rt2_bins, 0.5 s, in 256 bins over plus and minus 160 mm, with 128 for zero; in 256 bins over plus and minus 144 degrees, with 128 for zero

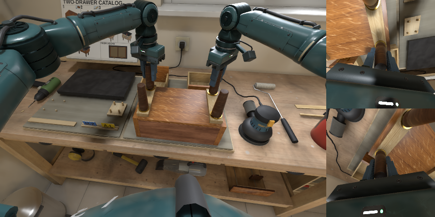R 601 -117 215, 0 0 -100, -77 63 0, 30. L 598 132 216, 0 0 -100, 39 92 0, 31. Base. Head 8 45. Camera 110 11 540, 70 10 -71, 14 -99 0

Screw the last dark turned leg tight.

0 128 128 128 128 128 174 150 128 128 128 128 128 175 164 128 128 128 128 128
